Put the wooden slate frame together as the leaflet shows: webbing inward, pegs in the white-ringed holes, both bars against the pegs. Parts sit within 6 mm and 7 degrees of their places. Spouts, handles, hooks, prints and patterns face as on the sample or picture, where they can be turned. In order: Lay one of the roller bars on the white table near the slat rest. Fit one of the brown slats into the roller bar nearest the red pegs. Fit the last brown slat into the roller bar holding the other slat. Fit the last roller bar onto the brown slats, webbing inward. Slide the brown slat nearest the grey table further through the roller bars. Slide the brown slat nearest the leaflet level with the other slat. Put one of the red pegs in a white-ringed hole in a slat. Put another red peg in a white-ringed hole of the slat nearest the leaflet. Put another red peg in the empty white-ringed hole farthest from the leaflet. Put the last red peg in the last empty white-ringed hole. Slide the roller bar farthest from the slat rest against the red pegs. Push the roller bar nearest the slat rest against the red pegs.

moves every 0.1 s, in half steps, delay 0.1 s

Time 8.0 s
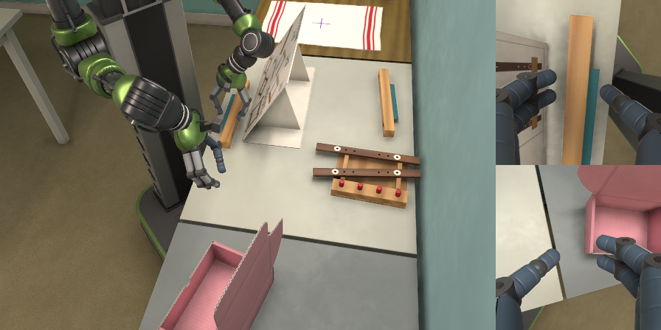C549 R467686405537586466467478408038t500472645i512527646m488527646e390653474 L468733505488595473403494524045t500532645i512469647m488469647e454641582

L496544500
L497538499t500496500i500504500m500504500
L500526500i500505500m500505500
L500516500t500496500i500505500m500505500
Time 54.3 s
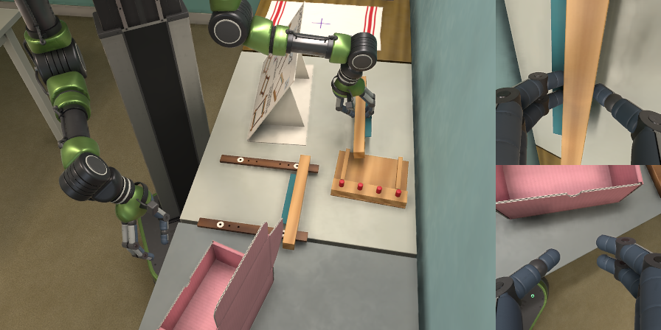C549 R430717380526587457444477420038t500472645i512527646m488527646e375653470 L561730493540591503411539523025t500522645i512480646m488480647e473653505

L399482414503520506500
L398486415503520508500
L397488417500518511500
L395490418499516510500
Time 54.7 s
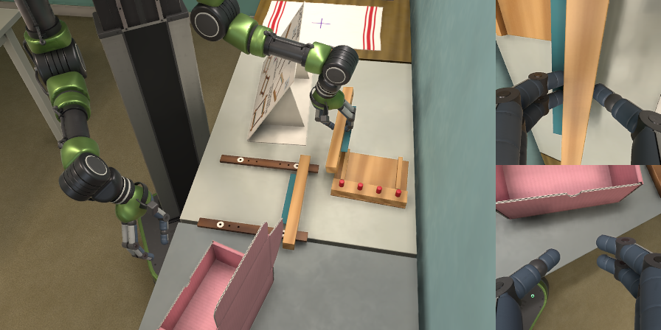C549 R430717380526587457444477420038t500472645i512527646m488527646e375653470 L544727477537593501412534534025t500522645i512480646m488480647e465652512

L392494421497516511500
L390496424496514513500
L387498427494512514500
L385500431493510513500
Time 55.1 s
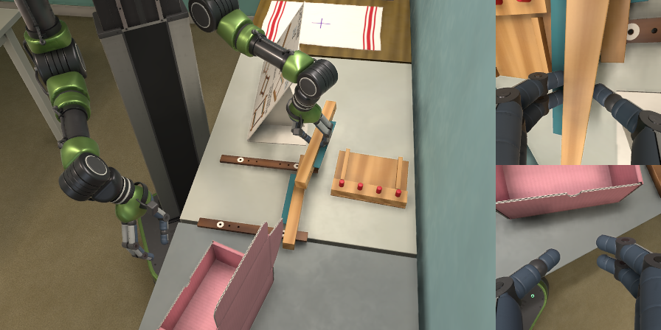C549 R430717380526587457444477420038t500472645i512527646m488527646e375653470 L525727464531595497414529541025t500522645i512480646m488480647e465651520

L383504434493508513500
L381506438493506513500
L378508444492504511500
L375510449493500510500
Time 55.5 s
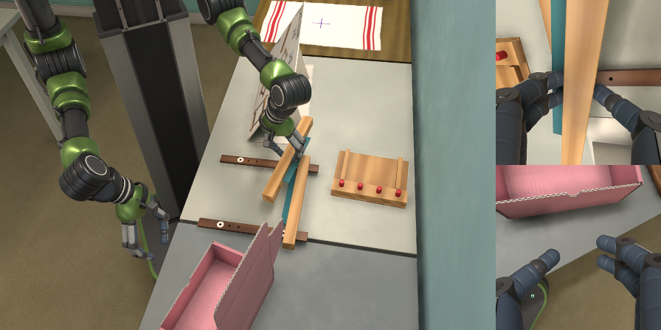C549 R430717380526587457444477420038t500472645i512527646m488527646e375653470 L508728454526596494414526543025t500522645i512480646m488480647e469650524

L373512455492498508500
L371512459493494507500
L368514468493490507500
L366516473494488503500
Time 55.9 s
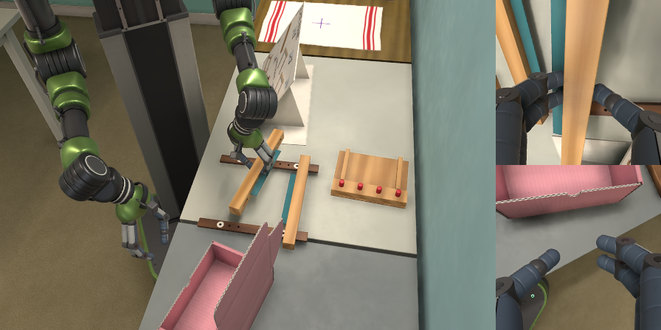C549 R430717380526587457444477420038t500472645i512527646m488527646e375653470 L483730445522597490412524540025t500522645i512480646m488480647e478650527

L364518483494484500500
L364518492497480497500
L368518504497476494500
L376520511499476493500
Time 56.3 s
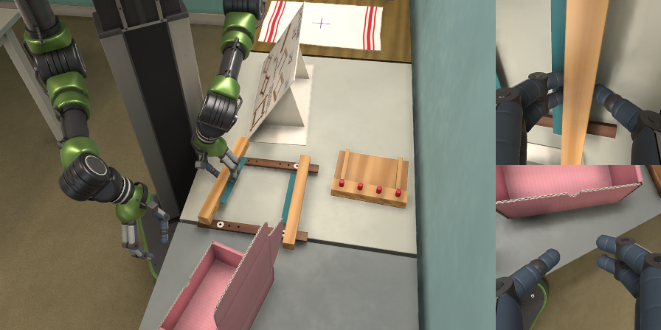C549 R430717380526587457444478420038t500472645i512527646m488527646e375653470 L463733443525596491409527532025t500522645i512480646m488480647e485651524

L408524513499480493500
L441528509
L473526504500494500500
L489518503
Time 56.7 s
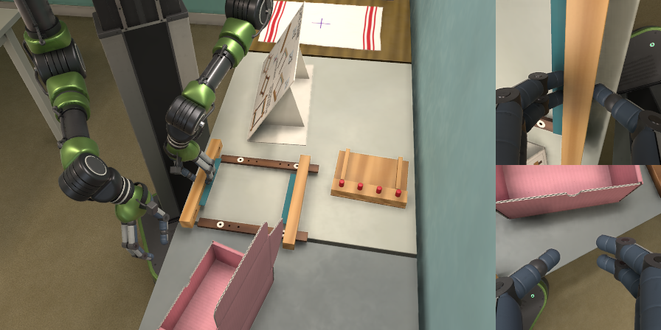C549 R430717380526587457444478420038t500472645i512527646m488527646e375653470 L448738445530595493408531522025t500522645i512480646m488480647e488652517

hold
L499502501
hold
hold
hold
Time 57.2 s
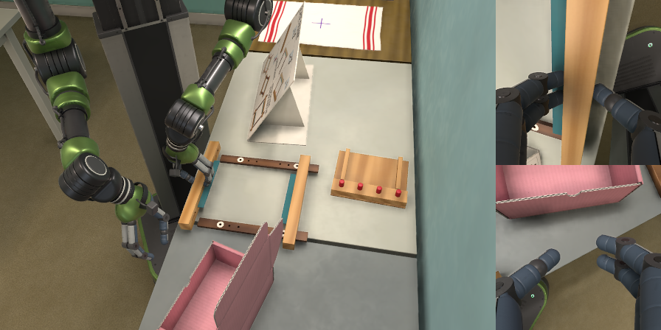C549 R430717380526587457444478420038t500472645i512527646m488527646e375653470 L448739445530595493407530522025t500522645i512480646m488480647e488652516

hold
hold
L501498501
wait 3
L501506504
L501512504
